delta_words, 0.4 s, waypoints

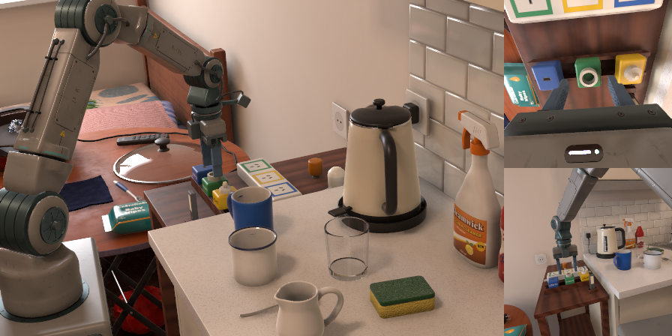R -146 742 1768, 0 100 0, 36 0 -93, 64. Camera 814, -3 39 92, 100 7 0

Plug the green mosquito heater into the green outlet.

R right 2 down 46 near 1 tipaway 1
